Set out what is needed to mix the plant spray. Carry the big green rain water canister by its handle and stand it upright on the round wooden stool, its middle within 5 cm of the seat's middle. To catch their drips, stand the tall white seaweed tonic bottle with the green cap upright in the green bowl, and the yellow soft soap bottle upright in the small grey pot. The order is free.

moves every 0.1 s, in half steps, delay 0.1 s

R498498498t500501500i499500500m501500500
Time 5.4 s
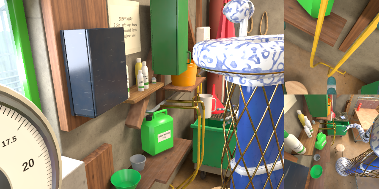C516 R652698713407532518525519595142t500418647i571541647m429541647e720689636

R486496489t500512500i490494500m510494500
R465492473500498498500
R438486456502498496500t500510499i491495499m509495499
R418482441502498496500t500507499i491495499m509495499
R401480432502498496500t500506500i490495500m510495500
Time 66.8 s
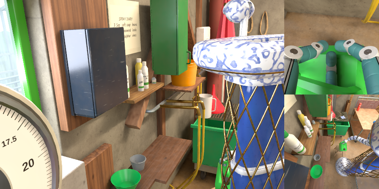C516 R642778671423563511552551569011t500485647i512507647m490505646e711704605

Rm497502501
hold
hold
hold
hold
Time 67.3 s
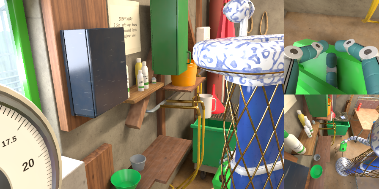C516 R642779671423563511552551569013t500485647i512507647m487507647e711705605

R500500504
R504502510
R509502518m499501501
R513500520
R517498521
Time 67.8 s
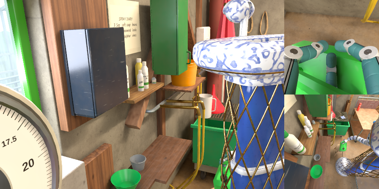C516 R644780673423563511552551569013t500485647i512507647m487507647e711705607

R521498523498502500500m500501500
R525496529
R527494533m502499499
R530496541
R532500547498502498500m502498499e504500544
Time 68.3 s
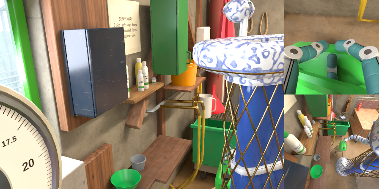C516 R649779679423563511552552568015t500485647i512507647m485510647e712704612

R532508553m503497499
R528512555m504496499
R518514553
R514516548498502496500m505495498
R510518542
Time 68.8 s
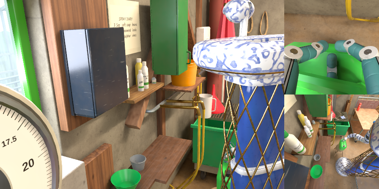C516 R655782691423562511552553567014t500485647i512507647m486509647e712705623

R507516540498502498500m504496498
R507516532
R507516526
R505514524
R505514522498502496500
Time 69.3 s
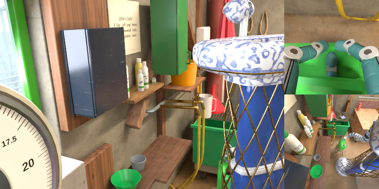C516 R656786698422562511553554566012t500485647i512507647m489506646e710706634

R503512518m501498499
R501508514
R500506512m501499499
R502506512
Rm500499500
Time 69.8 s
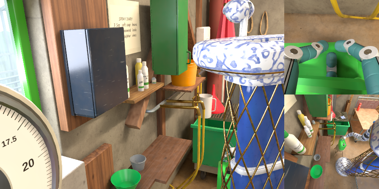C516 R657789703423563511554554565012t500485647i512507647m489507646e708706640

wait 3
Rm500501500
hold
R498496500
hold
R500498500
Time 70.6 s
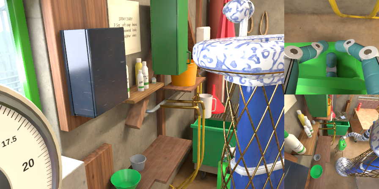C516 R657790703423563511554554565013t500485647i512507647m488507646e708706641

R500498500
Rm500501501
hold
Rt500497500i502501500m498502500
R502500498
R504502496t500495500i504502500m496503500
R508500494m497502500
R508496494t500495500i505503500m493504501
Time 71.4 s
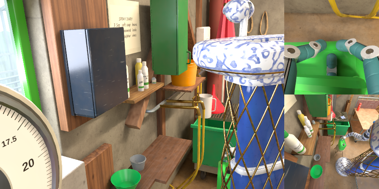C516 R658790704423563511554554565019t500481647i515509647m486508646e708706642

R510494494m492505501
R510492494t500496500i505503500m490506501
R512494494t500497500m490506501
R512494494t500495500i505503500m489507501
R512494492m490506501
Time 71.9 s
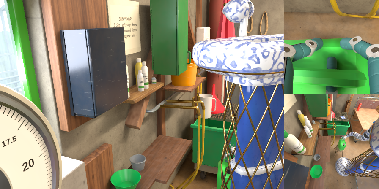C516 R660788703424564511554554565032t500476647i521512647m479512646e709705640

R512492492t500495500i505503500m489507501
R512492490i503502500m490506501
R512494490t500495500i504502500m490506500
R514494489m492505500
R514492489t500495500i504503500m492505500
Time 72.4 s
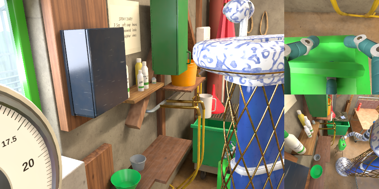C516 R662787702424564511554554565049t500469647i527515647m469518646e712704639

R516490487
R516488487t500496500i504503500m494504500
R518484487
R520480487t500496500i504502500m501500500
R525476485m503498501
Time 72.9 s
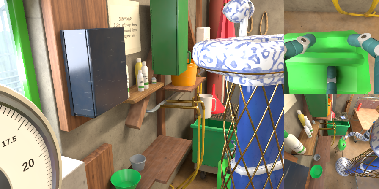C516 R666784700424564511554554565063t500463647i532519647m461523646e714703636

R527474485m504497501
R520480489m503498500
R508488496
hold
hold
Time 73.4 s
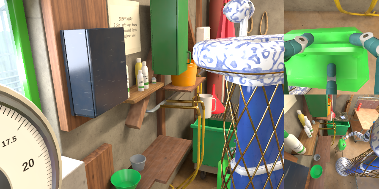C516 R670781698424564511554554565063t500461647i534520647m465520647e718701633

hold
R512478492t500495500i505503500m496503500
R523454483t500483500i515508500m485509500
R519426475500498502500t500482500i516509500m485509500
R499406472e530468455
R469396471498496504500e520468455
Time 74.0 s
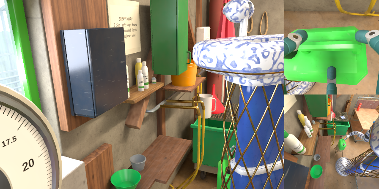C516 R673774696424564511554554565089t500447647i545526647m455526647e722698629

R443388472498494506500m498501500e511468462
R423390477498492506500
R413392479498492508500
R407398481
R403398484498494508500
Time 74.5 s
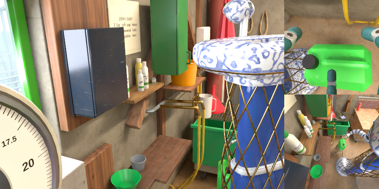C516 R664753691422562508551555566100t500442647i550529647m450529647e725690621

R401402484498494508500
R401402486498492508500e481478515
R401402488500492508500e477480519
R401402488498494506500e475480525
R399402488498494506500e475478531
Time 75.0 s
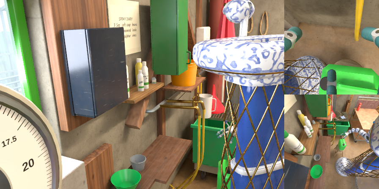C516 R641730687419559503545558568100t500442647i550529647m450529647e722683623

R399404488498494506500e475476539
R399404488498492508500
R399406488498494508500
R399406486498494508500
R399406486498494506500
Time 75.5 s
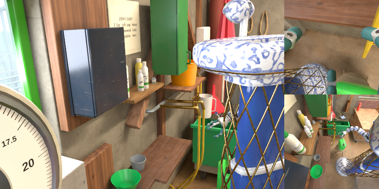C516 R620709685417556499540560569100t500442647i550529647m450529647e716677632

R399406488498494506500
R400404490498494506500e455468572
R402404492498494506500e451468572
R404404492498496506500e447464574
R404404490498496506500e445458578
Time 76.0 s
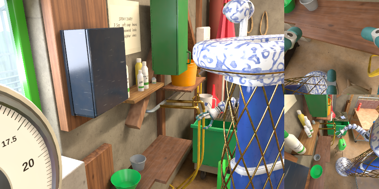C516 R598688683416553495535563570100t500442647i550529647m450529647e708669647

R404400492498496506500e441452582
R404398498498496506500e437448584
R408396501e433442583
R410394507498500504500
R414392509498502504500
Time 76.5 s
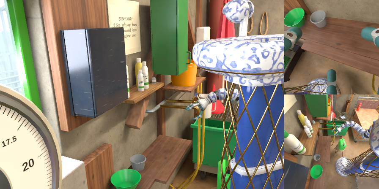C516 R578667682414551491531565570100t500442647i550529647m450529647e694658665

R418390511498504506500
R420388511498506504500
R422388511496510504500
R422386509496512504500e428416555
R424386509496516504500e420430549
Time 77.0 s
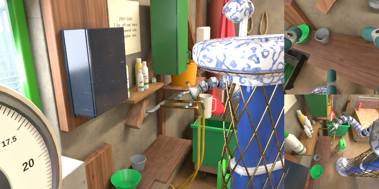C516 R560643685413549493532567567100t500442647i550529647m450529647e679640682

R426386509496518504500
R424386509496520504500
R422386509496522504500
R418388509494524504500
R416390511494526504500
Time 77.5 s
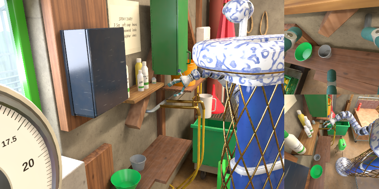C516 R543618688412547502538570560100t500442647i550529647m450529647e661621691

R412394513492526504500
R410396513492528506500
R409400517492528506500
R409404517494528506500
R415416515494526504500e338498492
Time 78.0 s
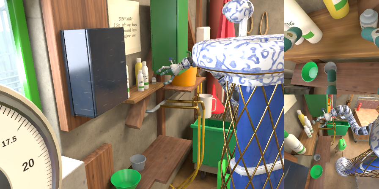C516 R525595692412544516546575547100t500442647i550529647m450529647e640601691

R422426515494524504500
R434436512494520504500
R442444506496518502500
R468472501
hold
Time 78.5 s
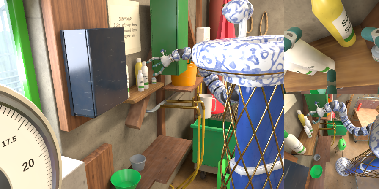C516 R509579696414543527550578536100t500442647i550529647m450529647e613597687

R498498500
hold
hold
R500500496
hold
hold
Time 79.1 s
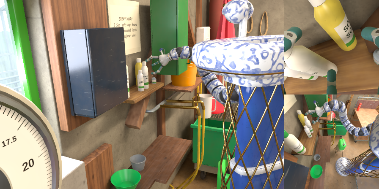C516 R507578696415543529551578535100t500442647i550529647m450529647e611596686

R500500494
hold
hold
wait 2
R478506505
R454514512
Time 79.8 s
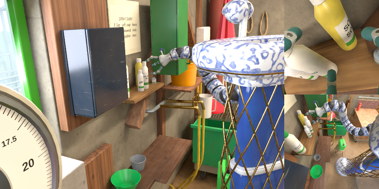C516 R507578696415543530551578535100t500442647i550529647m450529647e611596686

R429522521
R419526523500502502500e421538471
R421526523e421534469
R431524521e429532473
R445520516e447518474
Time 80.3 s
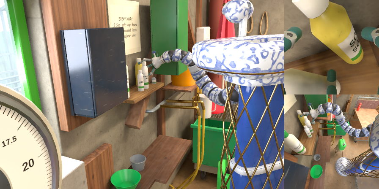C516 R492583701414543529551579534100t500442647i550529647m450529647e598602681

R456516512
R464512507
R472508505
hold
hold
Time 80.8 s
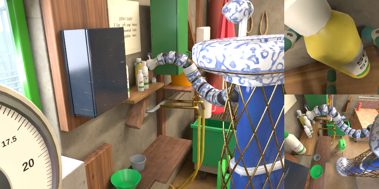C516 R483587704414543530551579534100t500442647i550529647m450529647e589605676

hold
R500498496t500506500i496498500m504498500
hold
Ri496498500m504498500
Ri496498500m504497500
Ri496498500m504497500
